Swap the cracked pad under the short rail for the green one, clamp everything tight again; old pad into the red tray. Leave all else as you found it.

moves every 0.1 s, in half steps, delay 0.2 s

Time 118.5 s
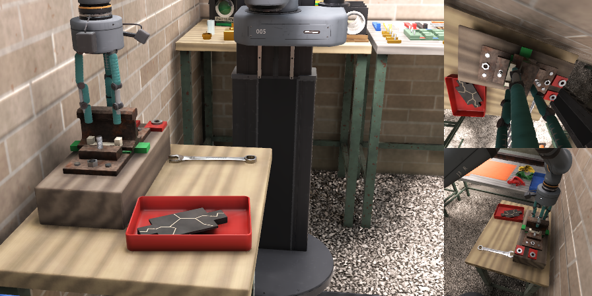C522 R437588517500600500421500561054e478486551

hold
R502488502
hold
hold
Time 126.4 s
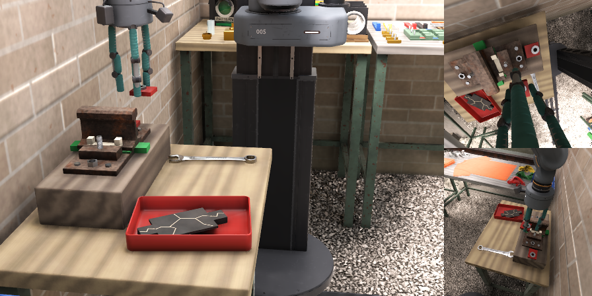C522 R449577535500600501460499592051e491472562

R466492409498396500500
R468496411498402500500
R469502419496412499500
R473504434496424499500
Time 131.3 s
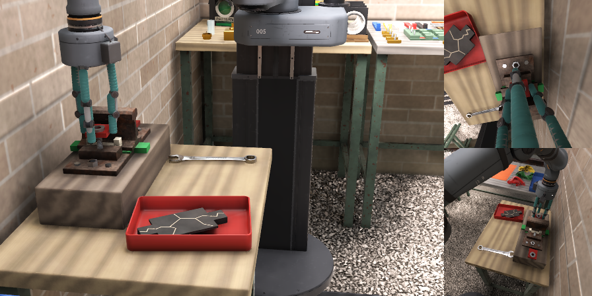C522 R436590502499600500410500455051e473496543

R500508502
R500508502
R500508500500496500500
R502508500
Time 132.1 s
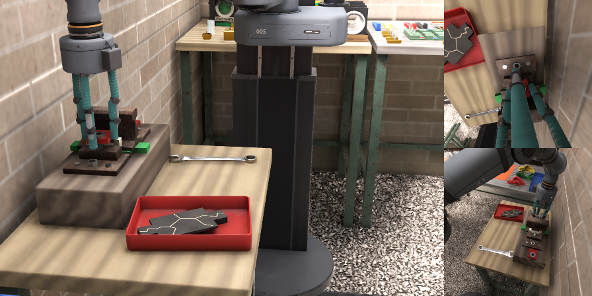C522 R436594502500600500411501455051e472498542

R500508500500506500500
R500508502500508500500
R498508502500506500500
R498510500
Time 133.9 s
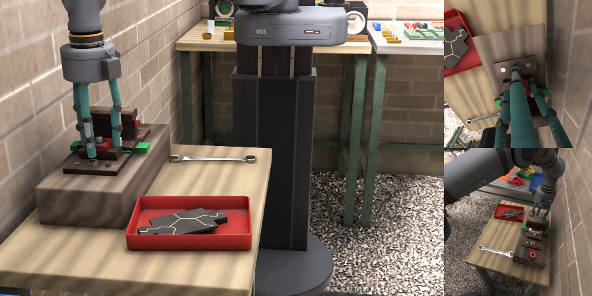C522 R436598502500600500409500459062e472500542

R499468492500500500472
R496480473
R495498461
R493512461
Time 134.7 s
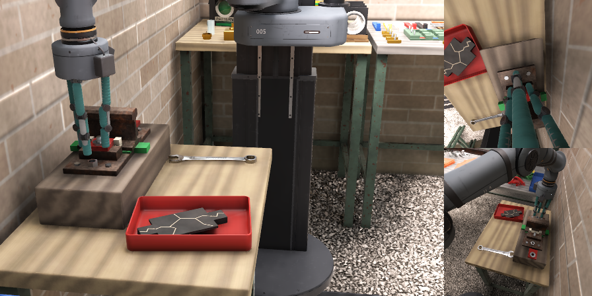C522 R435595494500600501409501459034e470508538

hold
hold
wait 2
R500512498500512500500
R498524498500524500500
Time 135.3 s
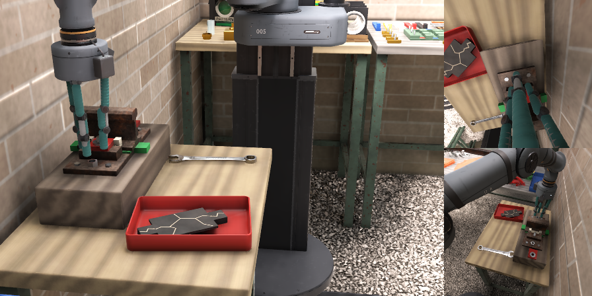C522 R435595493500600500409500459034e470509538

R498528498500522500500
R498524500500514500500
R500520500498508500500
R500516500
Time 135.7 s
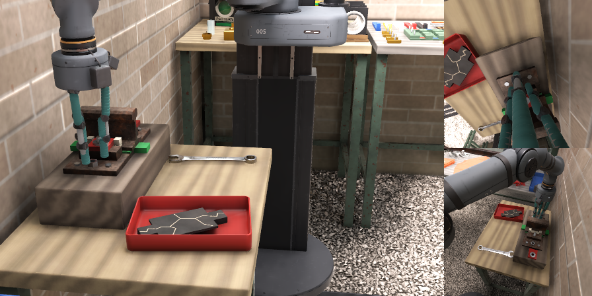C522 R435601493500600501404501473034e470513538

R500510500
hold
hold
R500506500502500500478
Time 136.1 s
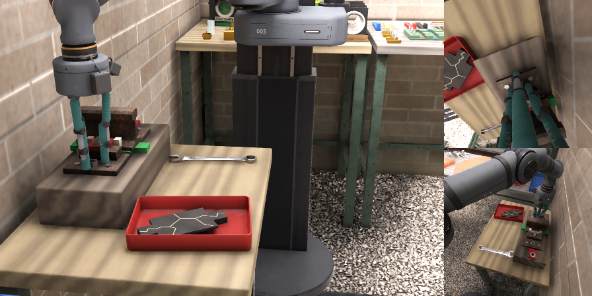C522 R435602493501600499403500474034e470513538

hold
hold
hold
hold
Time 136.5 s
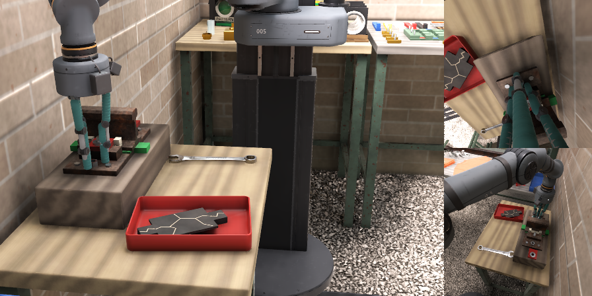C522 R435602493501600500403501474023e470514538

hold
hold
R498502500500500500493
R498502500500500500504
hold
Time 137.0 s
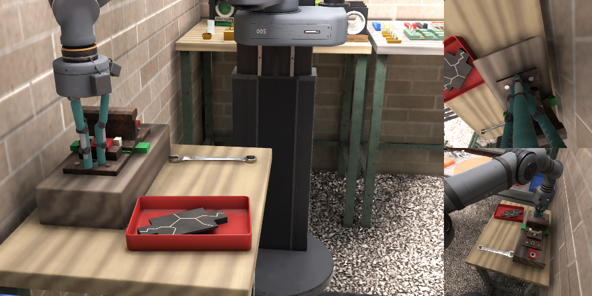C522 R435603493501600500403501474018e470514538

hold
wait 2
R498488500500494500500
R498474500500486500500
R500462502500472500500
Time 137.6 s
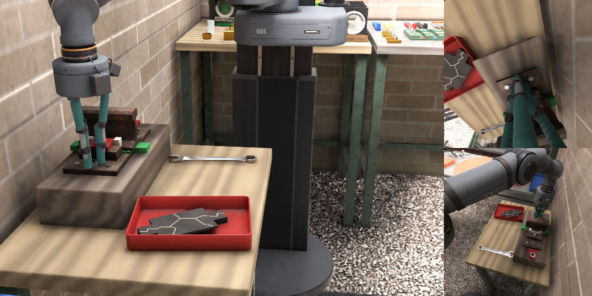C522 R434602493501600500404501473018e470514538

R503458505500454500500
R506460517500436500500
R504464531500426500500
R506474541500430498500
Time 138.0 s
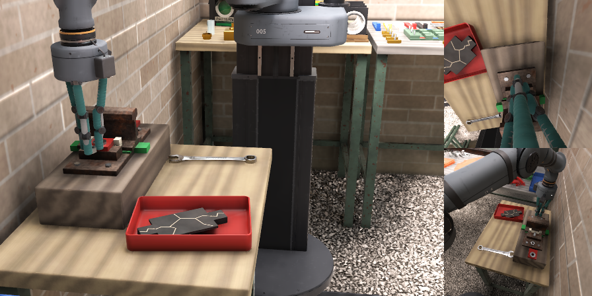C522 R435594494500600500415500448018e470509539

R508486545500440498500
R505498537502456500500
R505502523502472500500
R503504510502486498500
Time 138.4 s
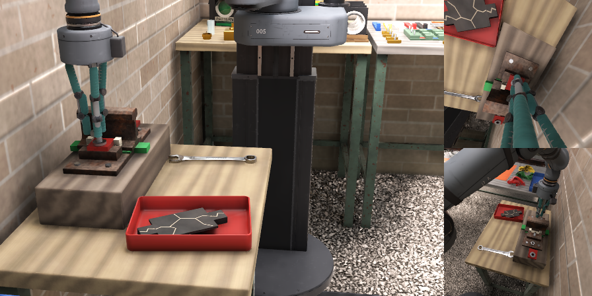C522 R436590503500600499452500412018e471493545

hold
R500500500500500500500
hold
hold
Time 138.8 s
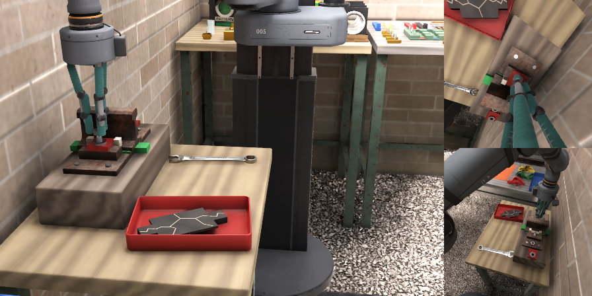C522 R436590505501600500458501409018e470492545

hold
hold
R500504502
R500508502500498500500
R500508502
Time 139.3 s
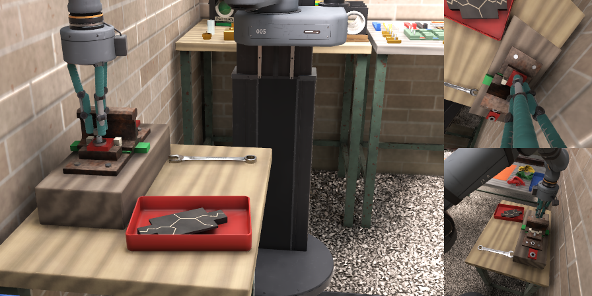C522 R436590505500600500457500410018e471492545

R498506500
R500506500
R500506500
R500506500
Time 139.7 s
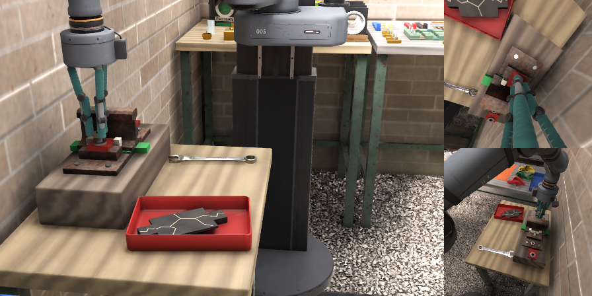C522 R436592505500600500458500409018e470493545

R500504500
R500504500
R500504500500508500500
R500504500500546502500
R500504500500588502500
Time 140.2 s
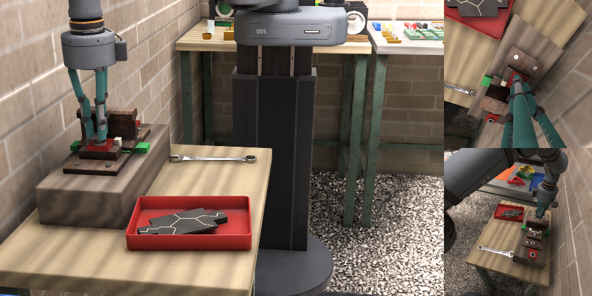C522 R436593505500600500458500409018e470493545

R500504500500606500500
R500504500500610500500
R500504500500610500500
R500504500500610500500e511512495
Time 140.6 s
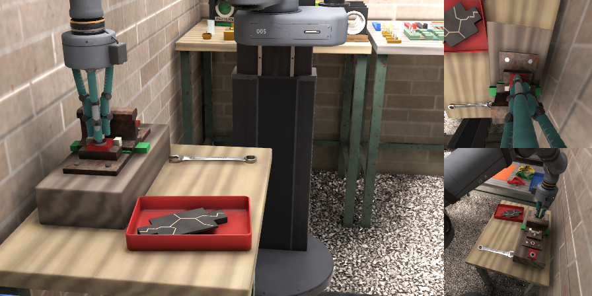C522 R436593505500600500417500444018e471493545

R500504500500610500500
R500504500500610500500
R500504500500612500500
R500504500500610500500
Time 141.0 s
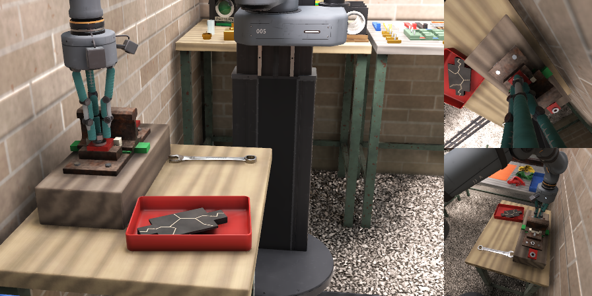C522 R436593505500600500403500523018e473495544

R500504500500610500500
R500504500500610500500
R500504500502610500500
R500504500502612500500
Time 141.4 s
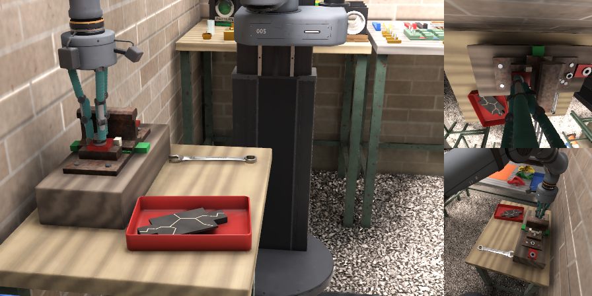C522 R436593505500600500451501587018e475497543

R500504500500610502500e512518498
R500504500500612502500
R500504500500610502500
R500504500500612500500
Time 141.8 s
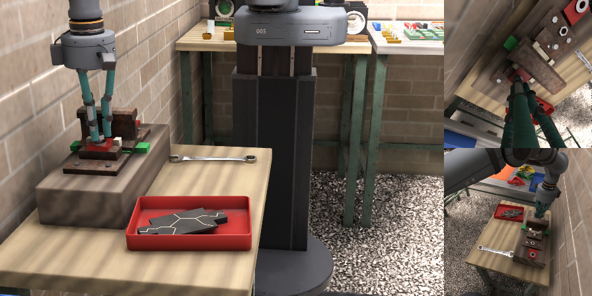C522 R436593505500600500532500595018e477500543

R500504500502610500500
R500504500502610500500
R500504500500610500500
R500504502500610500500
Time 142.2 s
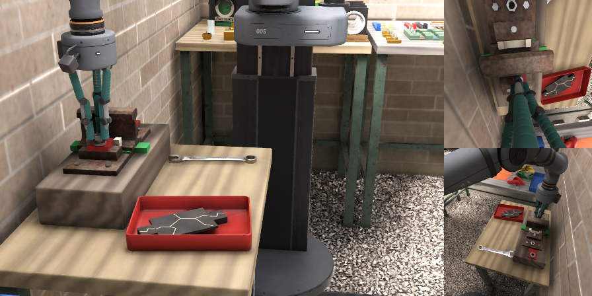C522 R436593505500600500591500541018e478503543

R500504500502612500500
R500504500502604500500e506522499
R500504500500564502500
R500504500500522502500
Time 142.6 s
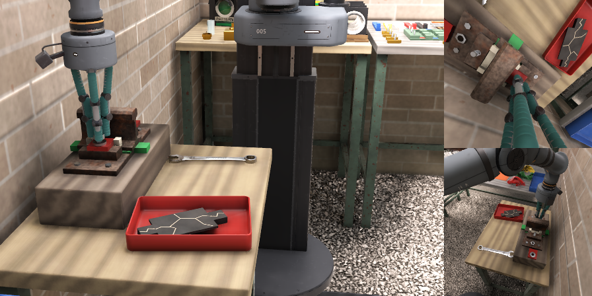C522 R436593505500600500592500460018e479507543

hold
hold
R500500500
hold
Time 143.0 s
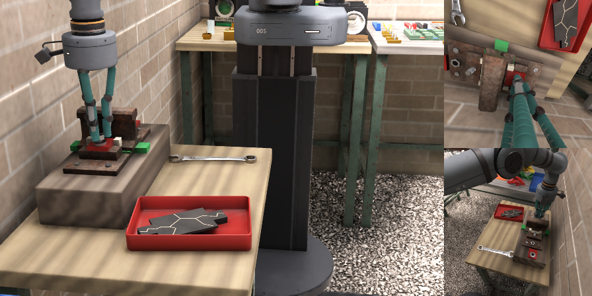C522 R436593505500600499577500436017e480508543

hold
hold
R500502500500452498511
R500504500500404498500
R500504500500386500500
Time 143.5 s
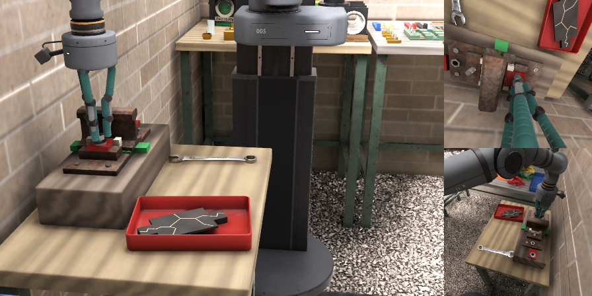C522 R436593505500600499577500436018e480508543

R500500500500386500500
R500498500500386500500
R500500500500386500500
R500500500500386500500
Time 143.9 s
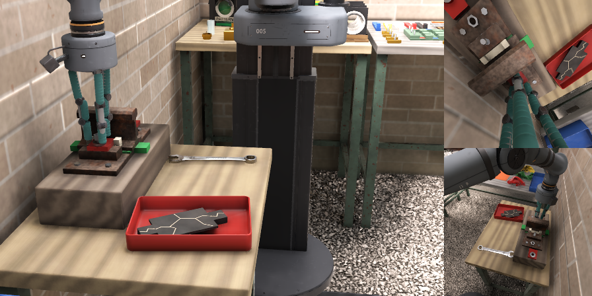C522 R436593505500600500600500510029e478505543

R500498500500386498500
R500498500500386498500
R498500500498386500500
R500500500498386498500
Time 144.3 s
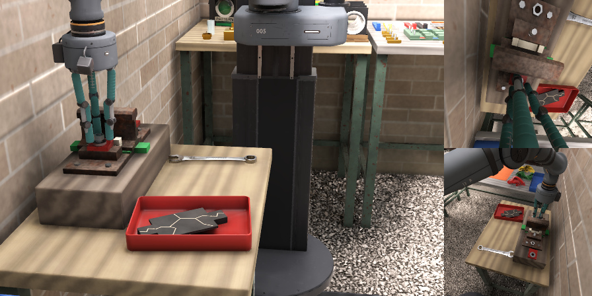C522 R436593505500600500557500582029e477501543

R500500500500384498500e494496501
R500500500500386500500
R502500500500386500500
R500500502500386500500
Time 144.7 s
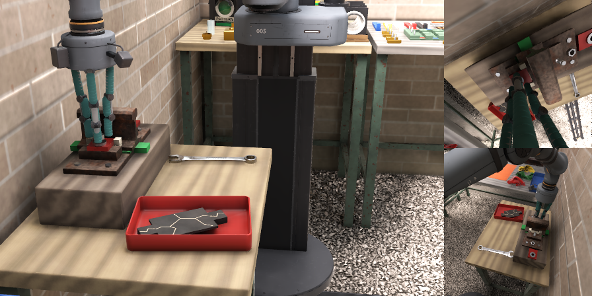C522 R436593505500600500473500596029e475498543

R498500502500386498500
R500500500500386498500
R500500500500386500500
R500500500500384500500
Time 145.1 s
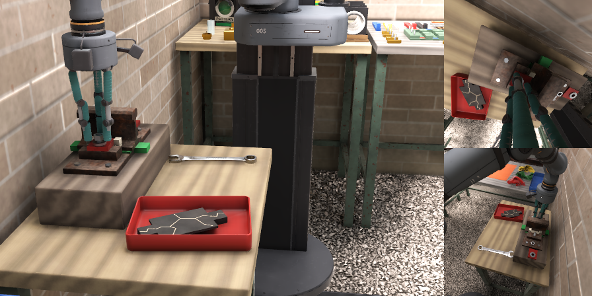C522 R436593505500600500409500541029e474496544

R502498500500386498500
R500500500500386498500
R500500500500386500500
R500500500500386500500
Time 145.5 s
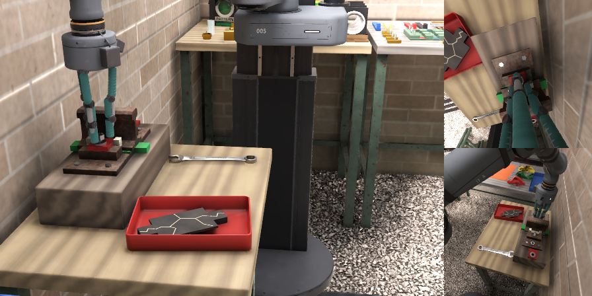C522 R436593505500600500410500457029e472494544

R500498498500394498482
R500500500500434498500
R500500500500476500500
R500500500
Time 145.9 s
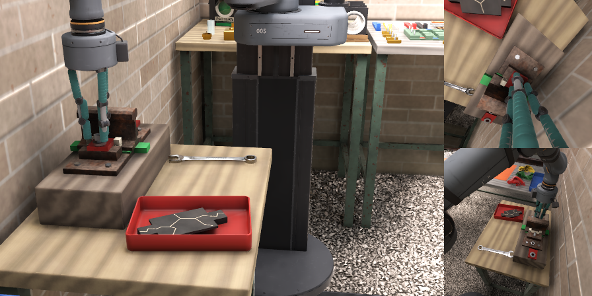C522 R436593505500600500472500404028e470493545

hold
hold
R500500500500508500492
R500500500500546500500
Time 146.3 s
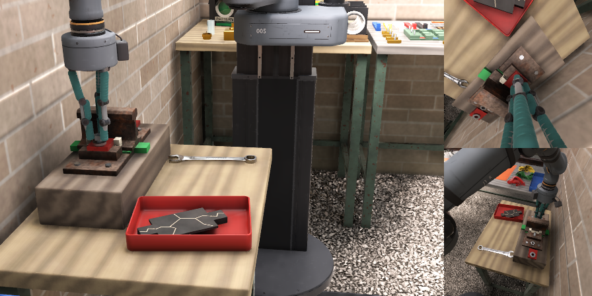C522 R436593505500600500482500402018e470493545

R500500500500588500500
R500500500500608500500
R500500500500612502500
R500500500500610502500
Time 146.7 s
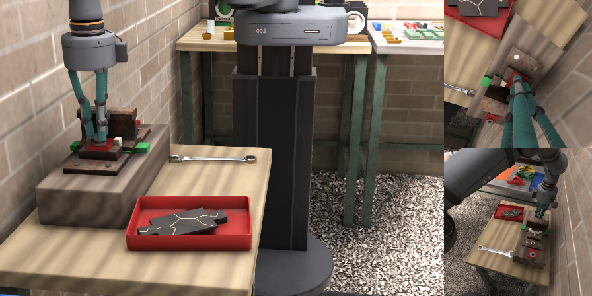C522 R436593505500600500450500413017e470493545

R500500500500610500500
R500500500500612500500e513512496
R500500500500610500500
R500500500500612502500
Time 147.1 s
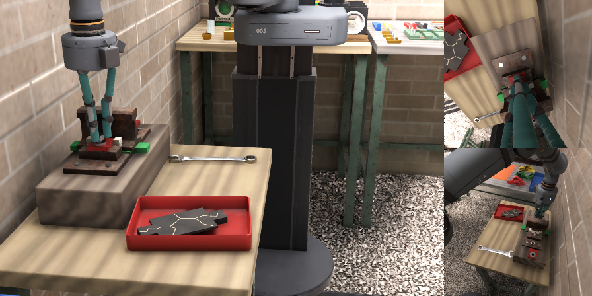C522 R436593505500600500402500480017e472494544

R500500500500610502500
R500500500500610500500
R500500500500612500500
R500500500500612500500
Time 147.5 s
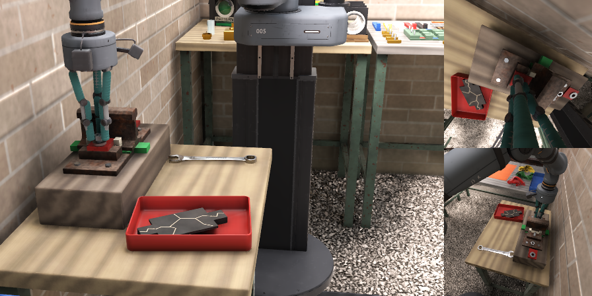C522 R436593505500600500420500559017e474496543

R500500500500610500500
R500500500500612502500
R500500500500610502500
R500500500502610500500
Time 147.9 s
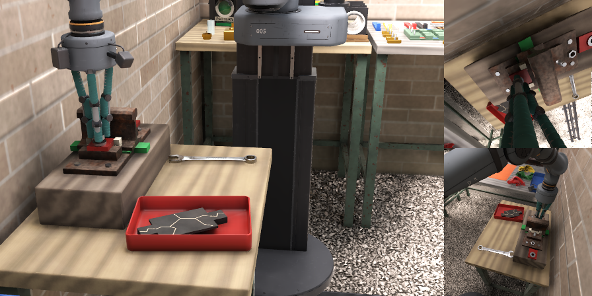C522 R436593505500600500492500600017e475499543

R500500500502612500500e508520497
R500500502500610502500
R500500500500610502500
R500500500500612500500
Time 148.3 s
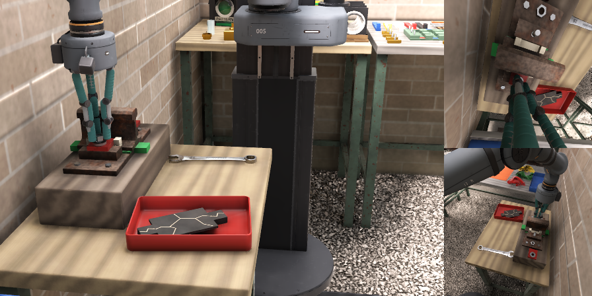C522 R436593505500600500576500565017e478503543

R500500500500610500500
R500500500502608500500
R500500500502610500500
R500500500500612500500
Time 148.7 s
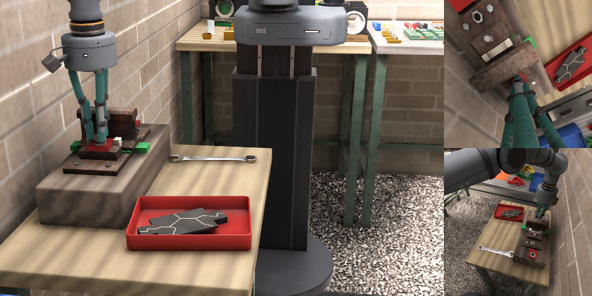C522 R436593505500600499599500486017e479506543

R500500502500604502500e510522501
R500500500502562500500
R500500500500522500500
hold
